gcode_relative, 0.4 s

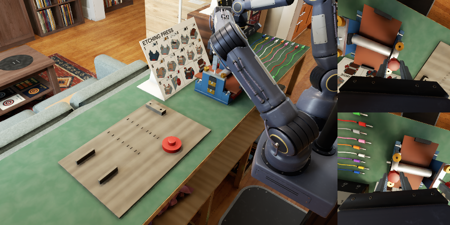R 497 -237 181, 0 1 -100, -31 95 1, 32. L 495 -67 181, -1 0 -100, -30 95 0, 32. Base. Camera -12 892 773, 49 -60 -64, -77 -64 1

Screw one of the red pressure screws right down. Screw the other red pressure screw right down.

T1 G91 G1 X-0.1 Y0.0 Z0.0 A-0.2 B-0.5 C-0.2 S47.4
T2 G91 G1 X0.0 Y0.0 Z-0.3 A0.0 B0.1 C0.2 S47.2
